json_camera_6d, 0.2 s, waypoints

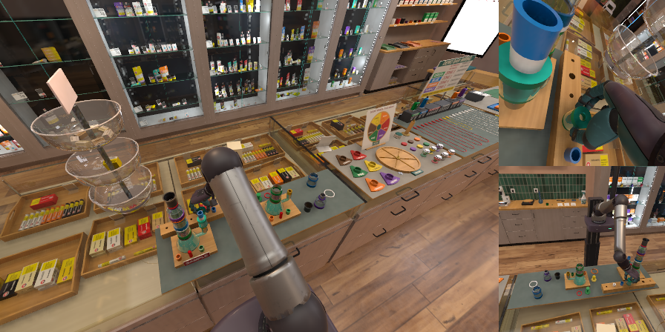R -229 215 951, 0 74 67, -100 2 -2, 32, tips 15 22 124, 24 69 126, 6 69 125, -10 40 63, -21 39 57. Base. Camera 866, 0 -75 -67
{"arm": {"position": [-0.229, 0.215, 0.951], "rotation": [0.032, 0.669, -0.742, -0.999, 0.024, -0.021], "gripper": 0.032, "thumb": [0.015, 0.022, 0.124], "index": [0.024, 0.069, 0.126], "middle": [0.006, 0.069, 0.125], "ring": [-0.010, 0.040, 0.063], "little": [-0.021, 0.039, 0.057]}, "base": [0.000, 0.000, 0.000]}

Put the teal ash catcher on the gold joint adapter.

{"arm": {"position": [-0.229, 0.212, 0.948], "rotation": [0.032, 0.669, -0.742, -0.999, 0.025, -0.021], "gripper": 0.017, "thumb": [0.016, 0.031, 0.123], "index": [0.023, 0.062, 0.125], "middle": [0.006, 0.065, 0.124], "ring": [-0.010, 0.040, 0.061], "little": [-0.020, 0.040, 0.055]}, "base": [0.000, 0.000, 0.000]}
